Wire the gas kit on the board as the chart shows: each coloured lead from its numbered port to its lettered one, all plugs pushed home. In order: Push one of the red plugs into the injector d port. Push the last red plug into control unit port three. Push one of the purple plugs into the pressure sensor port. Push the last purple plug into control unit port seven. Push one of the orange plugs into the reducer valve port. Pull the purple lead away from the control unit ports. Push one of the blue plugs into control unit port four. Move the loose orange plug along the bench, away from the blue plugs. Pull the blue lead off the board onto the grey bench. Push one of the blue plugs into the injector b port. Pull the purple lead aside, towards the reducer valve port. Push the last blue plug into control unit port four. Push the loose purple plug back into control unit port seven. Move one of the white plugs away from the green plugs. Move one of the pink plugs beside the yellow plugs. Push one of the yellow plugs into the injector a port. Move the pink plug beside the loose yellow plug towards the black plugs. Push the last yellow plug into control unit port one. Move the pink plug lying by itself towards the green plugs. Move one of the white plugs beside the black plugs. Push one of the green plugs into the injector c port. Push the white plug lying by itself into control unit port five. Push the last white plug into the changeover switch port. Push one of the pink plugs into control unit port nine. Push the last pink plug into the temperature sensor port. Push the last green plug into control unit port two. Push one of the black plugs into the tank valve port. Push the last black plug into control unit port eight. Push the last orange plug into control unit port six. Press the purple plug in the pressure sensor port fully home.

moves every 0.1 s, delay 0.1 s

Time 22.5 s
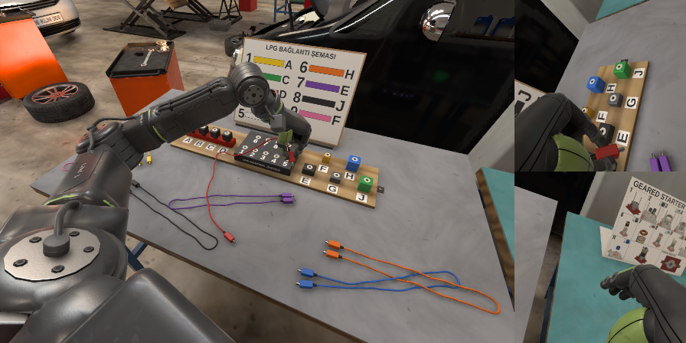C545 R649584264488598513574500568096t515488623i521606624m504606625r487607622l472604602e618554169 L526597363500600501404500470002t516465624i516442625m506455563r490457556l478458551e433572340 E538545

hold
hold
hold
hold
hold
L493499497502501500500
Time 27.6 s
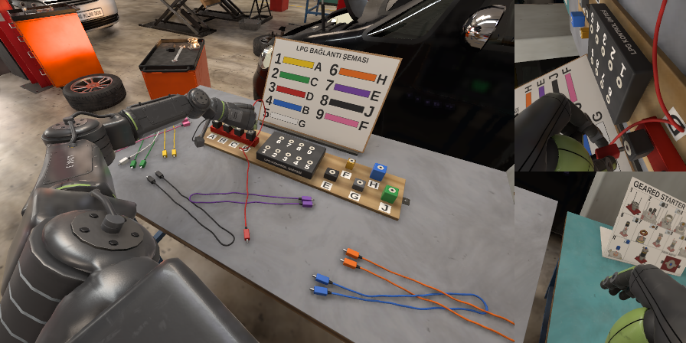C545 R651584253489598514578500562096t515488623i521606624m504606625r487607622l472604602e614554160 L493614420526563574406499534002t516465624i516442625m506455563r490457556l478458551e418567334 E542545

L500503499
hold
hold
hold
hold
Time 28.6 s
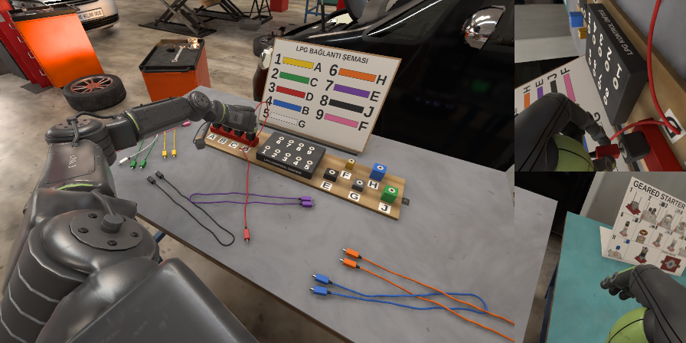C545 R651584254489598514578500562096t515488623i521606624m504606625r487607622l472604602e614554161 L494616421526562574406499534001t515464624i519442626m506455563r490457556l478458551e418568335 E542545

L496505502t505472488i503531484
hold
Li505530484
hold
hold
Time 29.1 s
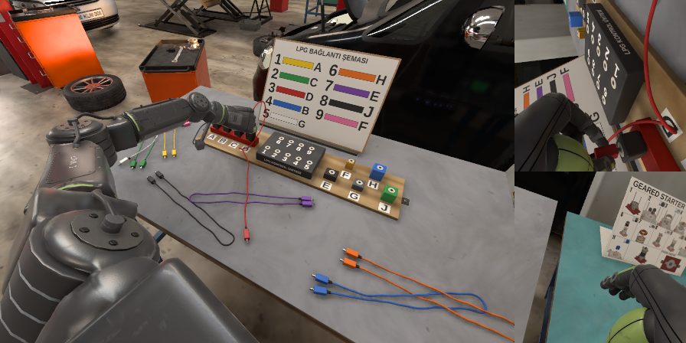C545 R651584254489598514578500562096t515488623i521606624m504606625r487607622l472604602e614554161 L493616421526562574406499534001t515464624i516442625m506455563r490457556l478458551e418568335 E542545

L497505501
L496506501t506472487i506529485
L496506502500500501500
L496507502
R499499501
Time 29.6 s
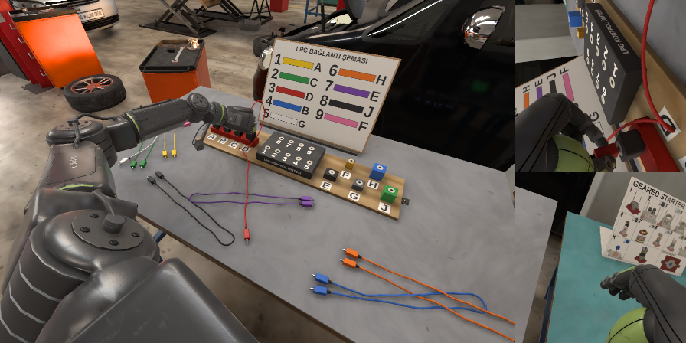C545 R651584254489598514578500562096t515488623i521606624m504606625r487607622l472604602e614554161 L493617421526562574406499534001t516464624i516442625m506455563r490457556l478458551e418568335 E542545

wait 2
L497508501
L497510501
L497511501
L497511502
L497509502
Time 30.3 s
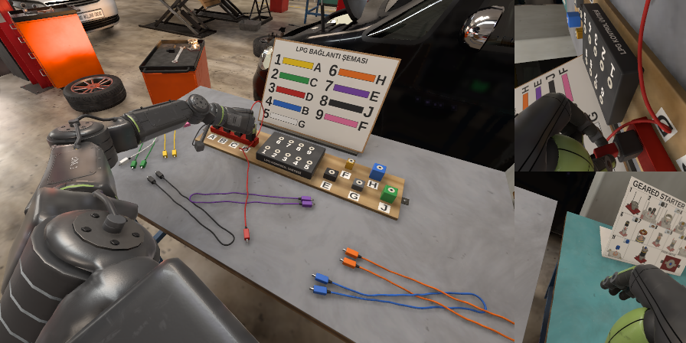C545 R651585254489598514578500562096t515488623i521606624m504606625r487607622l472604602e614554161 L493618421526562574406499534000t516464624i516441625m506455563r490457556l478458551e418569335 E542545

hold
hold
hold
L498504500
L500500499
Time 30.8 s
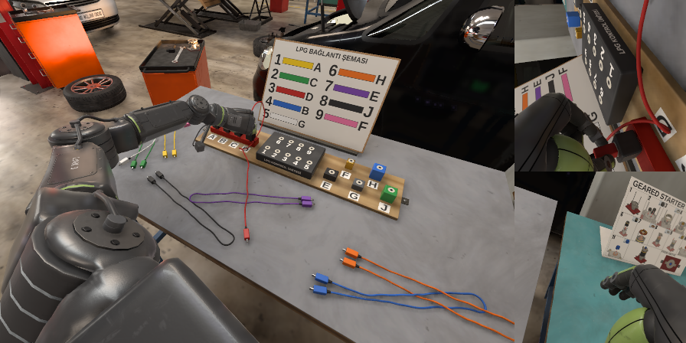C545 R651585254489598514578500562096t515488623i521606624m504606625r487607622l472604602e614554161 L493618422526562574406499534000t516463624i516441625m506455563r490457556l478458551e419569336 E542545

L500499499
L499498499
L499498499
hold
hold
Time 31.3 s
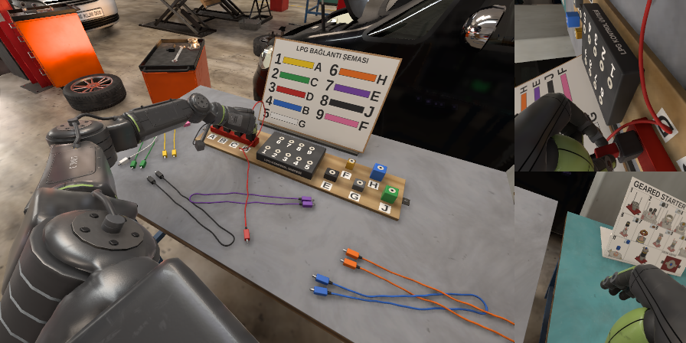C545 R651584253489598514578500562096t515488623i521606624m504606625r487607622l472604602e614554161 L493617421526563574406498534001t517464624i516442625m506455563r490457556l478458551e418568335 E542545

Lt502486495i503516494
L500499499t499500500i500501500
Lt500502500i500498500
Lt500504500i499496500
L500499500t500506500i499494500m500500502r500501502l500501501
Li499494500m500503504r500500504l501503503
Lt499503500i500497500m500501507r500501504l500501504
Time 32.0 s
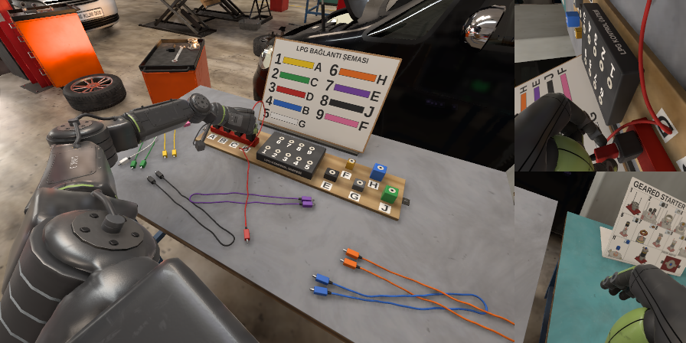C545 R651584253489598514578500562096t515488623i521606624m504606625r487607622l472604602e614554160 L493618421526563574406498534009t516470624i515436625m507455564r490457557l478459551e419568335 E542545

L499498498m500500504r500503504l501501503
L498494494m500500503r500503504l501500506
L496489489m500500502r500501504
L494482481r500499503
L492477475m500500502r500500502
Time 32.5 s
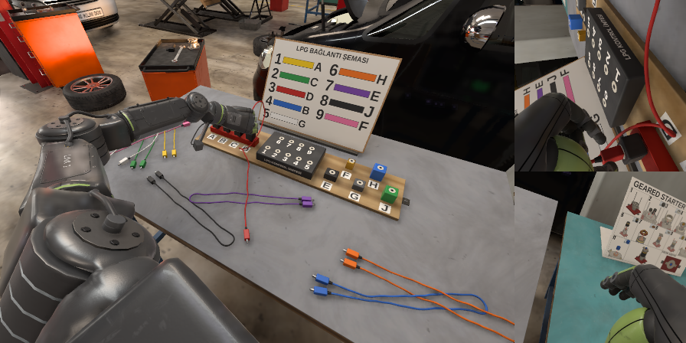C545 R651584253489598514578500562096t515488623i521606624m504606625r487607622l472604602e614554160 L492615417526563574406498534011t515472624i515434625m507457570r490460564l479461559e416566333 E542545

L492479472497499501500m500500502r500500502
L495485471492498502500m500500502
L499492472488497503500m500500502
L501498473485496505500m500500502
L502500474483494505500m499499502
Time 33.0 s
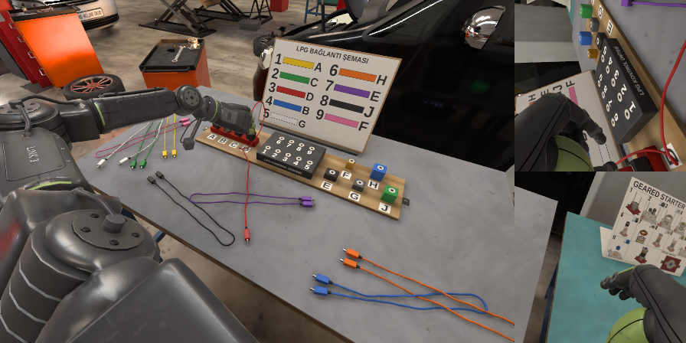C545 R652584254489598514578500562096t515488623i521606624m504606625r487607622l472604602e614554161 L490608402520572566405499531011t515472624i515434625m507457573r490460566l479460559e407555328 E542545

L501500474482494504500
L501501473482495504500
L501501473483495504500
L502501473483495504500
L502501473482495503500
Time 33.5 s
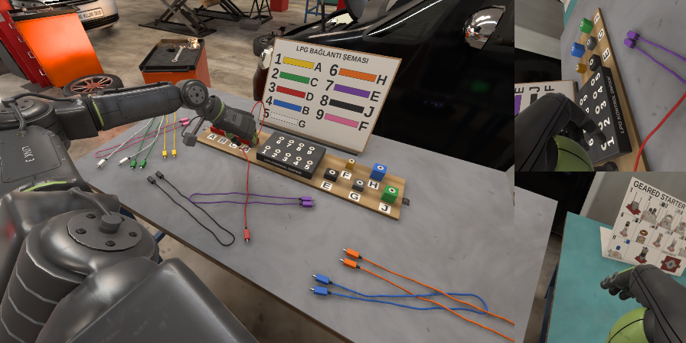C545 R651584254489598514578500562096t515488623i521606624m504606625r487607622l472604602e614554161 L490609387508591540402499521012t515472624i515434625m506457574r490460566l479460559e407554328 E542545

L501501473482494503500
L501501474482494503500
L501502474482495502500
L501502474482495501500
L500502473482495501500
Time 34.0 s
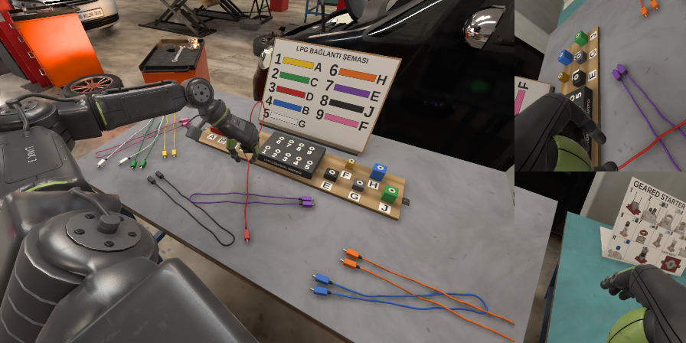C545 R651584254489598514578500562096t515488623i521606624m504606625r487607622l472604602e614554161 L491611372501600508401500512012t515472624i515434625m506457574r490460566l479460559e408555328 E542545

L500503473482495502500
L500503473483495501500
L501503474483495500500
L500503474482494500500
L500503474482494500500
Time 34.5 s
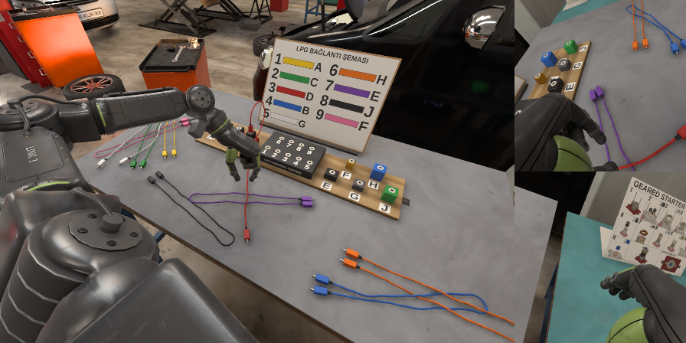C545 R651584254489598514578500562096t515488623i521606624m504606625r487607622l472604602e614554161 L491613356500597475400500502012t515472624i515434625m506457574r490460566l479460559e407555328 E542545

L499503474482495500500
L499504475482495499500
L500508479483495499500
L500513484484495499500
L500521490486496498500
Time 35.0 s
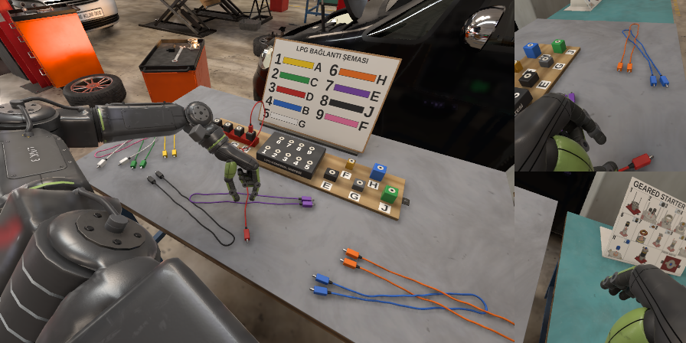C545 R651584254489598514578500562096t515488623i521606624m504606625r487607622l472604602e614554161 L491616343505583445400500492012t515472624i515434625m506457574r490460566l479460559e407555327 E542545

L499526495490497499500
L499523497495498499500
L499515497
L500507498500500500500
L500501499
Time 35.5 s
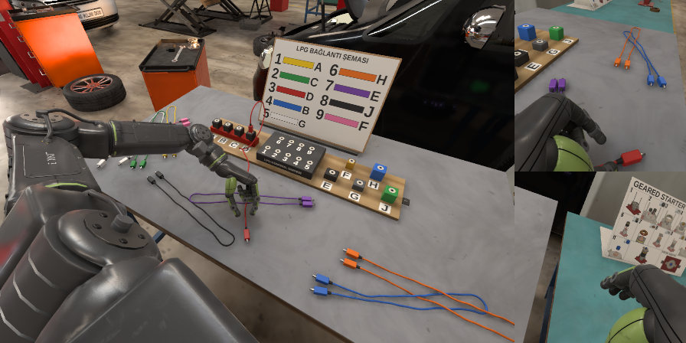C545 R651584254489598514578500562096t515488623i521606624m504606625r487607622l472604602e614554161 L491626340509576435401501488012t515472624i515434625m506457574r490460566l479460559e409561329 E542545

hold
hold
L500503494
L500506487501500500500
L500508484
L500508485501500500500
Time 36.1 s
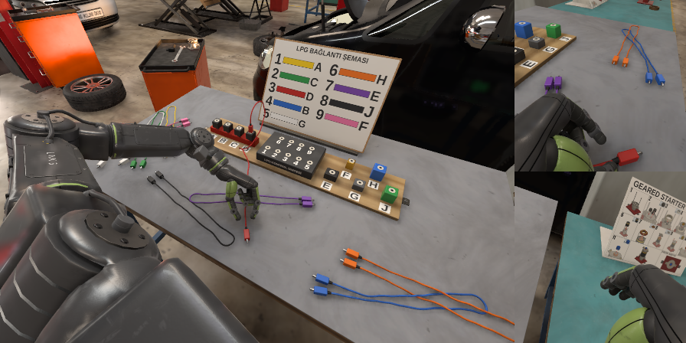C545 R651584254489598514578500562096t515488623i521606624m504606625r487607622l472604602e614554161 L492628337508576435401500488012t515472624i515434625m506457574r490460566l479460559e408561329 E542545

L501508488
L501508490
L501508492
L500507493
L500505495
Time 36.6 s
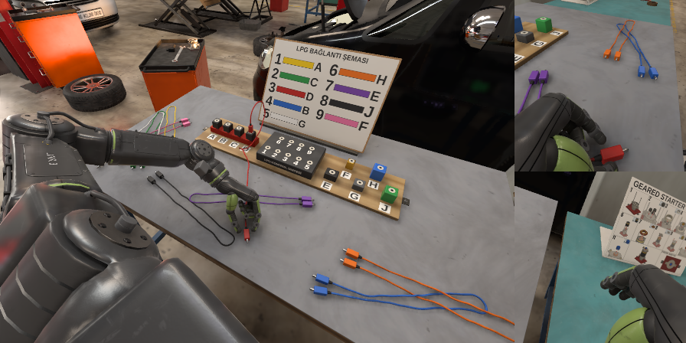C545 R651584254489598514578500562096t515488623i521606624m504606625r487607622l472604602e614554161 L492633331508576436401500488012t515472624i515434625m506457574r490460566l479460559e408561328 E542545

L500503496
hold
hold
Lt499496500i500505500
hold
Li500506500
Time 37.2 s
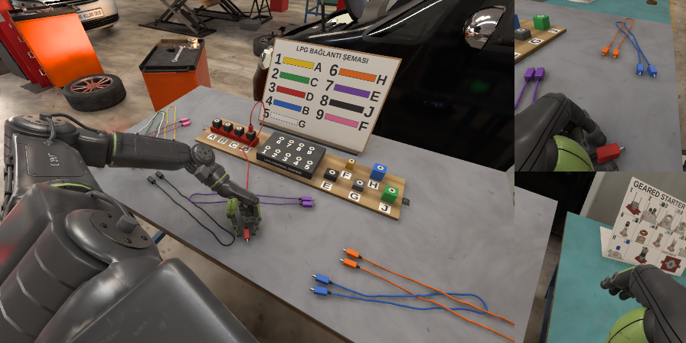C545 R651584254489598514578500562096t515488623i521606624m504606625r487607622l472604602e614554161 L492634330508576436401500488010t516471624i515436626m506457574r490460566l479460559e408561328 E542545

Lt499495500i500506500
Lt499495500i500506500
Lt500494500i501506500
Lt499493500i501505500
Lt500491497i502508497
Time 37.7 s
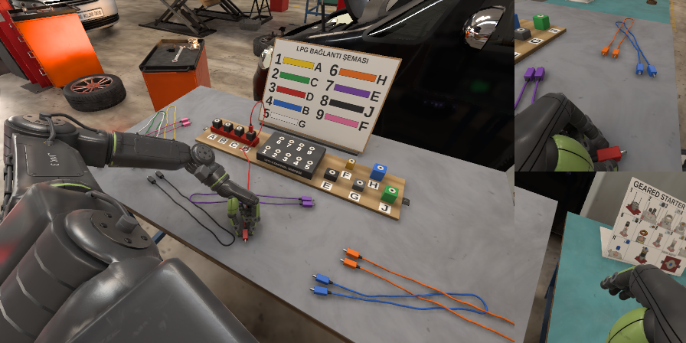C545 R651584254489598514578500562096t515488623i521606624m504606625r487607622l472604602e614554161 L492634330508576436401500488005t516469625i516443626m506456574r490460566l479460559e408561328 E542545

Lt501479492i503519491m501500497r500500497l500500498
Lt502469486i505528485
Lt503466485i506528485m500500497r500500497l500500497
Li506528485m500500497r500500497
Lm500500497r500500497l501499498
Lm500500497r500500497l501499498
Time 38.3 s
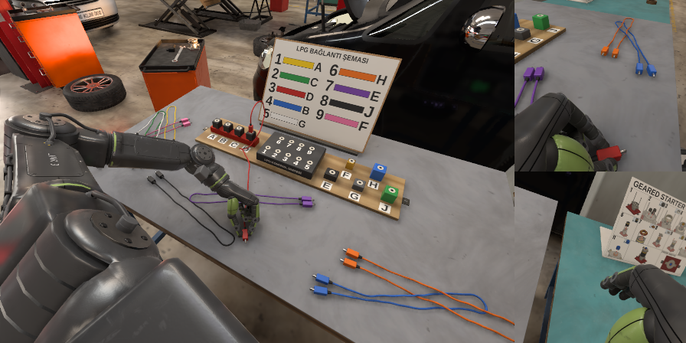C545 R651584254489598514578500562096t515488623i521606624m504606625r487607622l472604602e614554161 L492634330508576436401500488002t516468625i516445625m506456570r490460562l479460556e408561328 E542545

Lt502468486m500500497r500500497l501499498
hold
L500494499m500500497r500499497l500500498
L500485499
L500473500503497500500t503471488i505526488m500500497l500500498
L500465500507495501500t502479492i503518492m500500497r500499498l500499498
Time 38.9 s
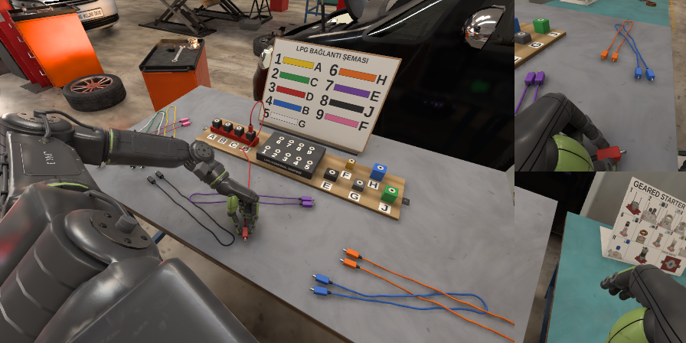C545 R651584254489598514578500562096t515488623i521606624m504606625r487607622l472604602e614554161 L492630330508577436401500487002t515467625i516445625m506456565r490459557l479459553e407560328 E542545

L503462503511492502500t501484495i502513495
L506465507514490503500m500499498r499499499e487475486
L511474513515489503500t501485495i503515494r499498500e493488491
L516482519514489504500
L518487522514489505500r500499500
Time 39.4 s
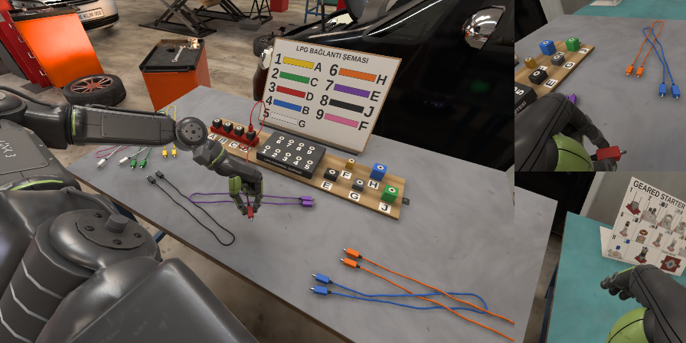C545 R651584254489598514578500562096t515488623i521606624m504606625r487607622l472604602e614554161 L496614335513590458404500471003t515467624i516444626m507455562r490457556l478458551e401547322 E542545

L519489522514489505500
L519489522514489505500t502483495i502516494
L518490522514489506500t502485495i502515494
L519490522515489507500t502481494i502518493
L519491523514489508500t502478492i503521491
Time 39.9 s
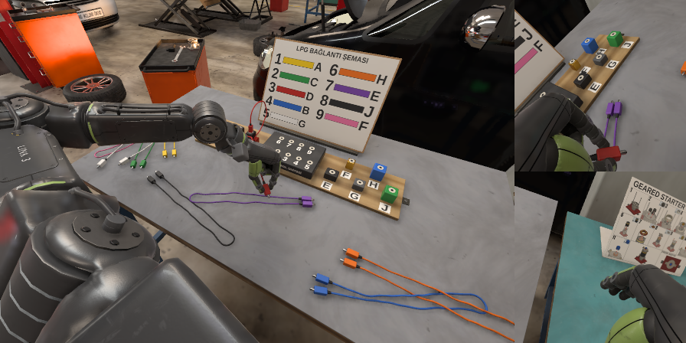C545 R651584254489598514578500562096t515488623i521606624m504606625r487607622l472604602e614554161 L506609348508598485412500452003t516467624i517444626m507455562r490457556l478458551e406553327 E542545

L519492523514489508500t503475490i505523489
L519493523514489508500t503473489i505526487
L519494523513488509500t504470487i505529485
L519496523512488510500t504469486i506530484
L519497523512489511500
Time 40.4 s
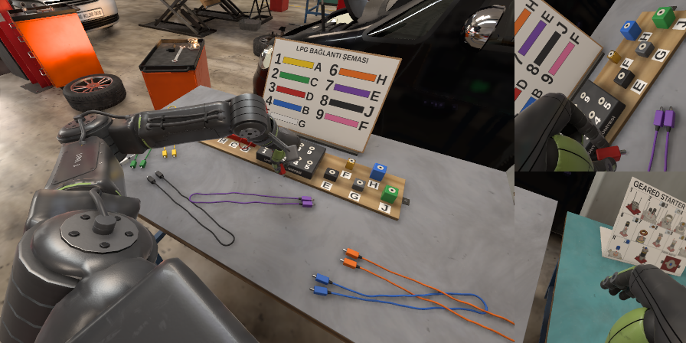C545 R651584254489599514578500562096t515488623i521606624m504606625r487607622l472604602e614554161 L517605362494599509424501435002t515467624i516444625m507455562r490457556l478458551e422568338 E542545

L519497522512490512500
L519498522511489512500
L519499523511489512500
L520500523511490513500
L519500523510490513500
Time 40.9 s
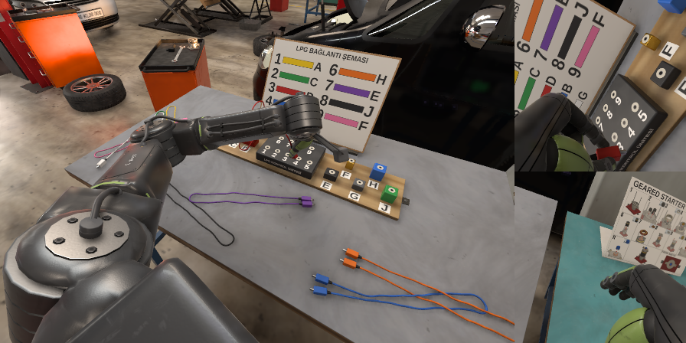C545 R651584253489598514578500562096t515488623i521606624m504606625r487607622l472604602e614554161 L527604376470592526439502421002t516466624i516444626m507455562r490457556l478458551e448575345 E542545

L519501523509489513500
L519503524509489514500e549495499
L516505523508490514500e546493497
L510507522507490514500
L498513518507490514500
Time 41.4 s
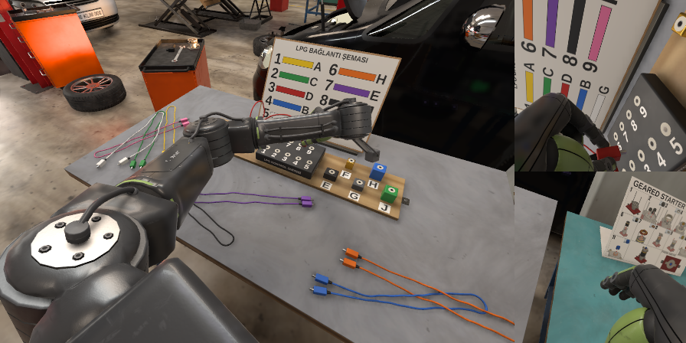C545 R651584253489598514578500562096t515488623i521606624m504606625r487607622l472604602e613554160 L536604389443576530456502410002t516466624i516444626m507455562r490457556l478458551e474573345 E542545

L488518514506492513500
L480521512503495508500
L477520510502498504500t505473489i505527487
L480515507t504481493i503519492
L487509504500500500500t503486496i502514495
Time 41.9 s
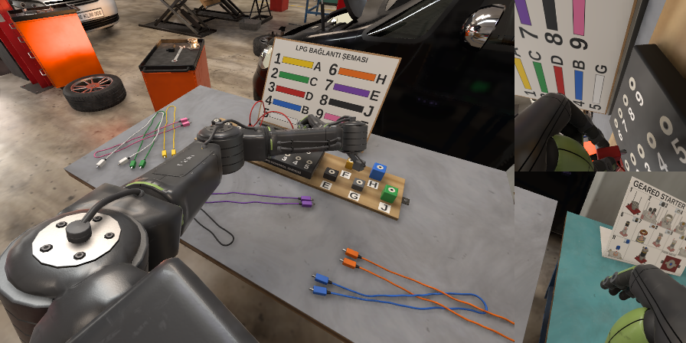C545 R651584253489598514578500562096t515488623i521606624m504606625r487607622l472604602e613554160 L528614396428564528466503406002t516466624i516444626m507455562r490457556l478458551e480576343 E542545

L493505501
Lt501485495
L499499500i503515494
hold
hold
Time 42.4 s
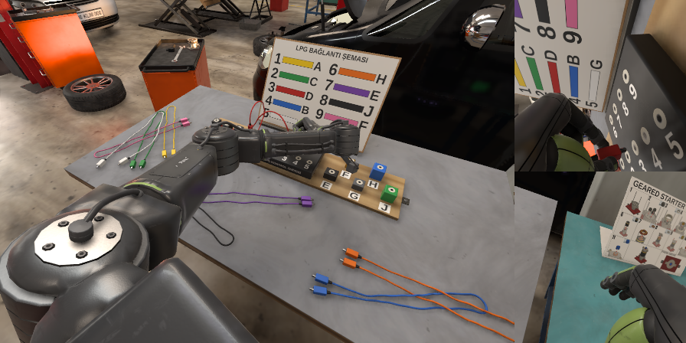C545 R651584253489598514578500562096t515488623i521606624m504606625r487607622l472604602e613554160 L526616396428564528466503406003t517467624i516443626m507455562r490457556l478458551e477577343 E542545

hold
hold
L498500500
hold
hold
L499499500
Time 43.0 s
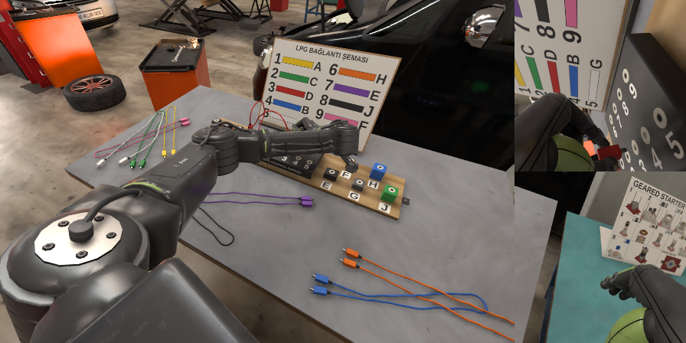C545 R651584253489598514578500562096t515488623i521606624m504606625r487607622l472604602e613554160 L526616396428564528466503406003t517467624i517443626m507455562r490457556l478458551e477577343 E542545

Lt500486496i502516494
L499501500
L500504499501500501500
L500506499
L499505500
L498504500
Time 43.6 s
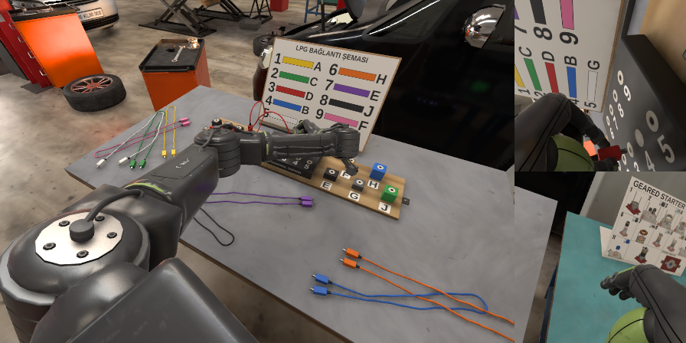C545 R651584253489598514578500562096t515488623i521606624m504606625r487607622l472604602e613554160 L526618396428563529466503406003t517468625i517444626m507455562r490457556l478458551e478578343 E542545

L498504500
L498503500
hold
Lt502481494i502518493
Lt503478492i503521491
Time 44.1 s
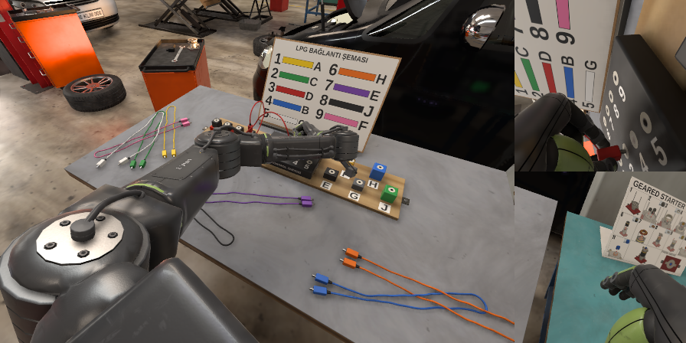C545 R651584253489598514578500562096t515488623i521606624m504606625r487607622l472604602e613554161 L526619397428563529466503406003t516467625i517444626m507455562r490457556l478458551e478579343 E542545

Lt503476491i504524489
L498501499t504471488i506528486m500500501
L498503499t504469486i506530484
L497504499
L497505498
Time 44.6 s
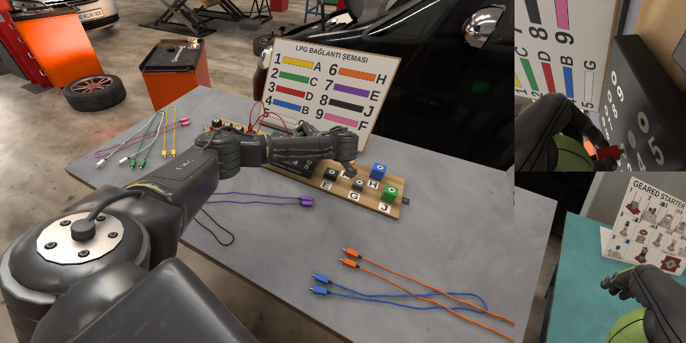C545 R651584253489598514578500562096t515488623i521606624m504606625r487607622l472604602e613554161 L526620396428563529466503406002t516466624i516444626m507455563r490457556l478458551e478579343 E542545

L497505498
hold
hold
L497504499
L496505499
L496506499
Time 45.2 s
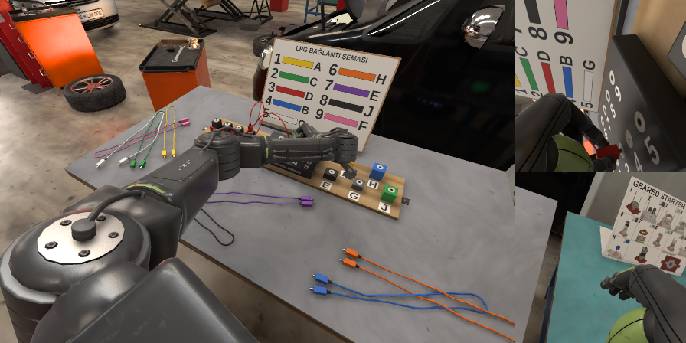C545 R651584254489598514578500562096t515488623i521606624m504606625r487607622l472604602e613554161 L526620396428563529466504406001t516465624i516443626m507455563r490457556l478458551e478580343 E542545

L496507499t505472488
hold
hold
hold
hold
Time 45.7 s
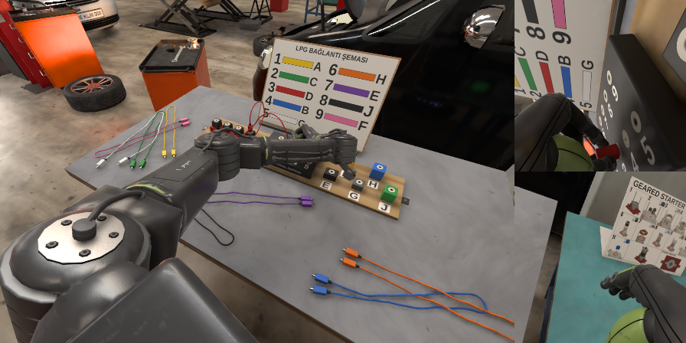C545 R651584254489598514578500562096t515488623i521606624m504606625r487607622l472604602e613554161 L526621396428563529466504406001t516465624i516443626m507455563r490457556l478458551e478580343 E542545

L496505499
L496507498
L496508498
L496509499
L495509499
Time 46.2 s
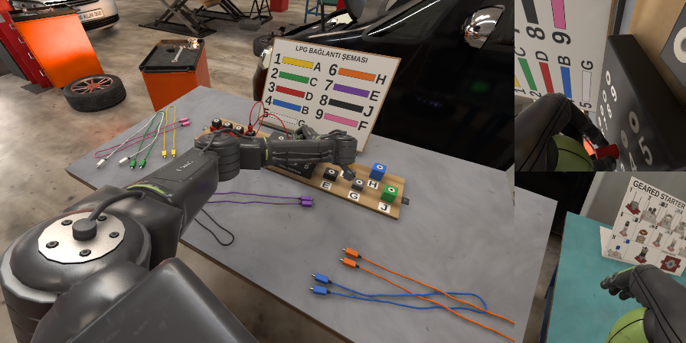C545 R651584254489598514578500562096t515488623i521606624m504606625r487607622l472604602e613554161 L526622396428563529466504406001t516465624i516443626m507455563r490457556l478458551e478580343 E542545

hold
hold
L497504500
L498501501
L498499501
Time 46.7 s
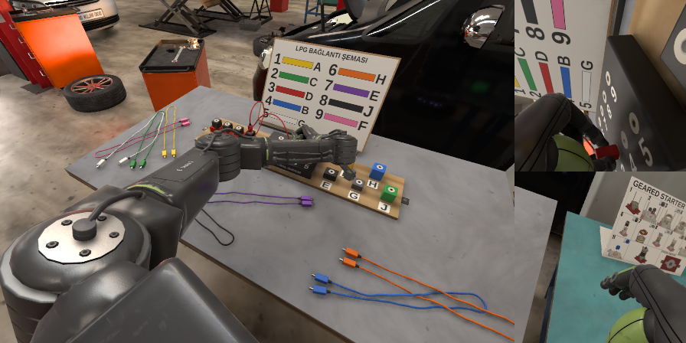C545 R651584254489598514578500562096t515488623i521606624m504606625r487607622l472604602e613554161 L526621396428563529466504406001t516465624i516443626m507455563r490457556l478458551e478580343 E542545

L498498500i507532483
hold
hold
Lt502478492i505525488m500500499
Lt501487496i503517493r500500499
Lt500491497i502513495
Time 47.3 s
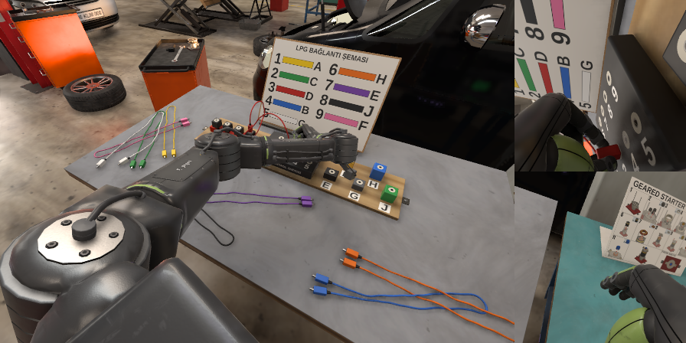C545 R651584253489598514578500562096t515488623i521606624m504606625r487607622l472604602e613554160 L526621396428563529466503406002t517466624i516443626m507455562r490457556l478458551e478580342 E542545

Lt500496499i500504499m500500501r500499500
L499499500t500500499i500499500m500500501r500500501
Lt500502500i499497500
Lt500504500i499495500
Lt499507500i499491499m500501505r500502504l500501504
Lt499505500i500493499m500500504r500501504l500501503
Lt499501500i500496500m500500505r500503505l501502506
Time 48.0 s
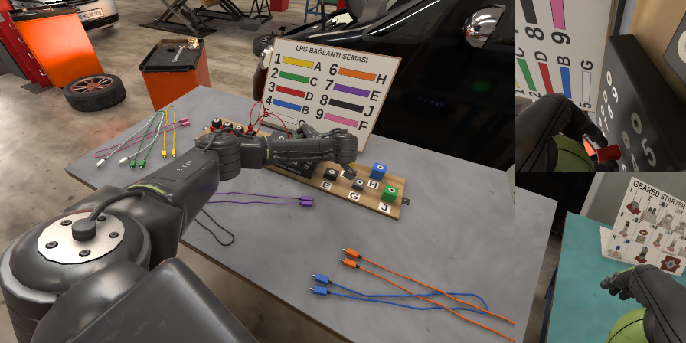C545 R651584253489598514578500562096t515488623i521606624m504606625r487607622l472604602e613554160 L526621396428563528466503406010t516471624i515438626m507455564r490458557l478459552e478580342 E542545

Lm500500502r500501506l500501503
Li499501500m500502505l500500503
Li500501500l500500502
Lm500501504r500500502
Li500501500
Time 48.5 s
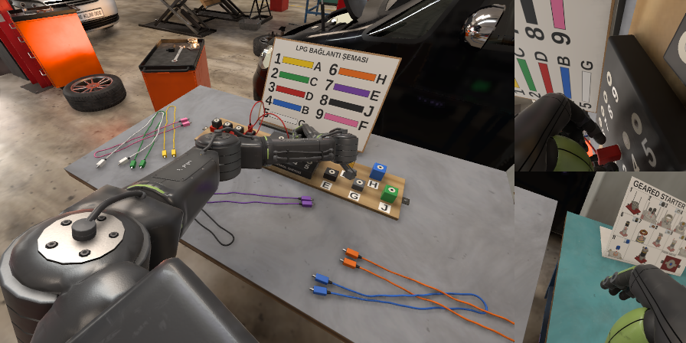C545 R651584253489598514578500562096t515488623i521606624m504606625r487607622l472604602e613554160 L526621396428563528466503406012t516472624i515434626m507457571r490460565l478460558e478580342 E542545

L499499499m499499502l500500501
L502494498e505495501
L507488496
L514479494
L518473492
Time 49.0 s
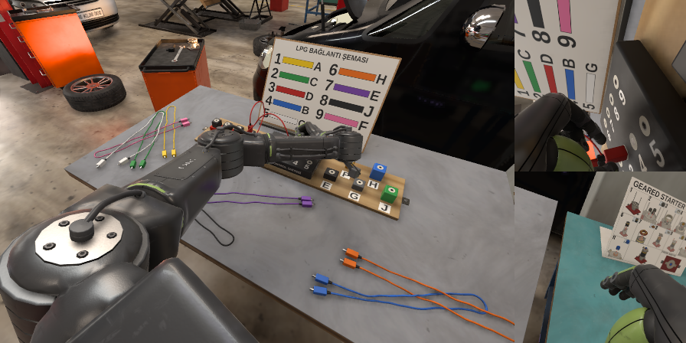C545 R651584253489598514578500562096t515488623i521606624m504606625r487607622l472604602e613554160 L529618395428563528466503406012t516472624i515434626m506456574r490460566l478460559e480578342 E542545

L517472490498499496500
L512477488497498492500
L503486487496498487500
L495495486494498484500
L490500486493497482500
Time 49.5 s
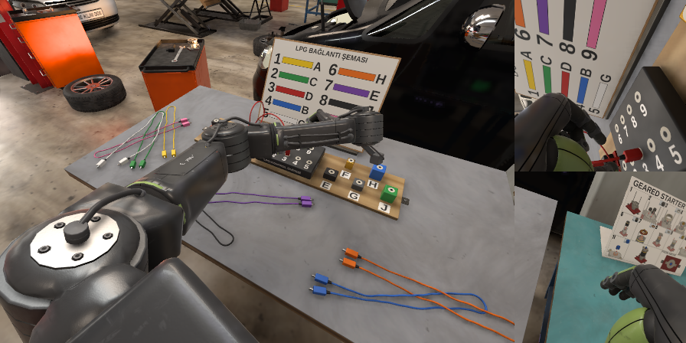C545 R651584253489598514578500562096t515488623i521606624m504606625r487607622l472604602e613554160 L535607389437574524468503405012t516472624i515434626m506456574r490460566l478460559e483574343 E542545

L490501486494496482500
L490502485494496482500e474507502
L490502485494497482500
L490501486494497482500
L490502486495497482500
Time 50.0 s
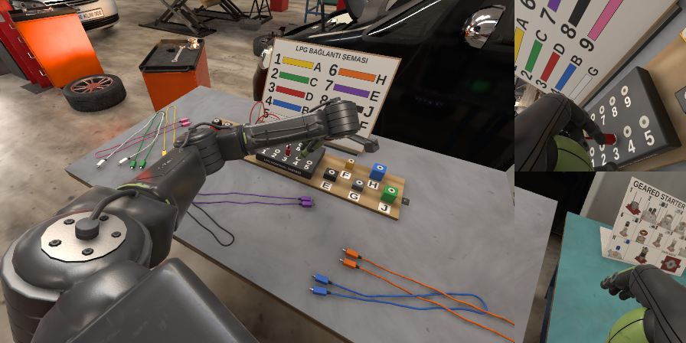C545 R651584253489598514578500562096t515488623i521606624m504606625r487607622l472604602e613554160 L532609380465593511475502403012t516472624i515434626m506456574r490460566l478460559e468579344 E542545

L490502485495497482500
L489503485495497482500
L489503485495497481500
L489503485495498481500
L490503485496498482500
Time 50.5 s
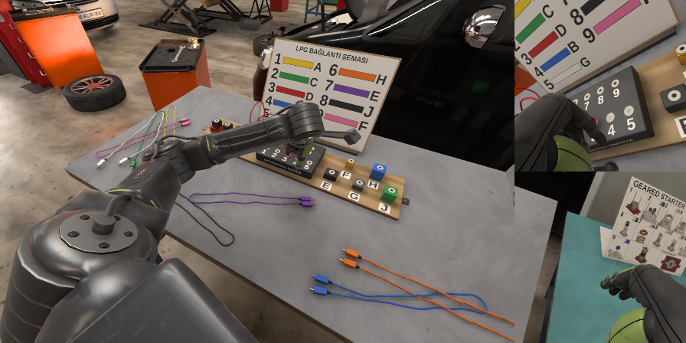C545 R651584253489598514578500562096t515488623i521606624m504606625r487607622l472604602e613554160 L528611372499600501480501402012t516472624i515434626m506456574r490460566l478460559e452585342 E542545

L490503485496497482500
L490504485496497481500e462500488
L489504485497497481500
L490504485497497481500
L491505486497498481500
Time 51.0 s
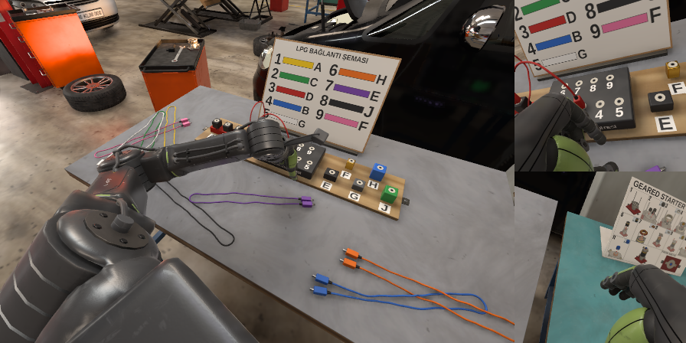C545 R651584253489598514578500562096t515488623i521606624m504606625r487607622l472604602e614554161 L525613363534594496486501401012t516472624i515434626m506456574r490460566l478460559e432586335 E542545

L492508488498498481500
L494513491498498482500
L498521494498498485500
L501526497498499489500
L502523499499499494500
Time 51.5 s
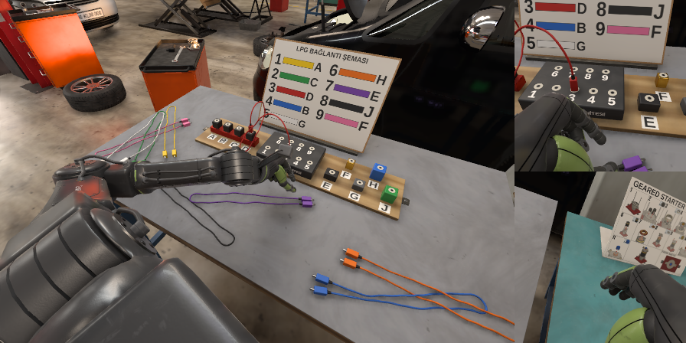C545 R651584254489598514578500562096t515488623i521606624m504606625r487607622l472604602e614554161 L524621359561579494490500400012t516472624i515434626m506456574r490460566l478460559e416585326 E542545

L501515499
L500507499
hold
L499500500
hold
L501500500500500501500
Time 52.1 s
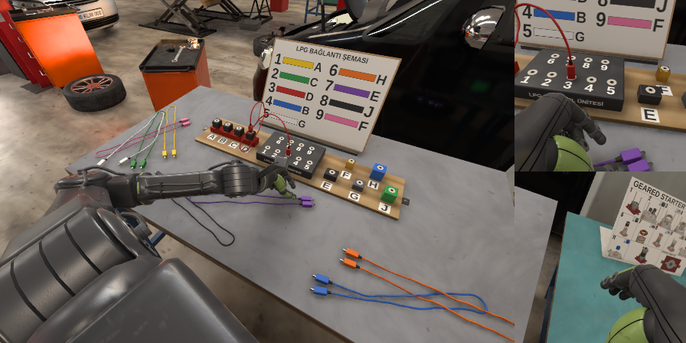C545 R651584254489598514578500562096t515488623i521606624m504606625r487607622l472604602e614554161 L524627358564577494491500400012t516472624i515434626m506456574r490460566l478460559e415589323 E542545

L511501499501500507500
L522502497502501514500
L528502495502502518500
L527503495502502518500
L516507496501501511500e531509509
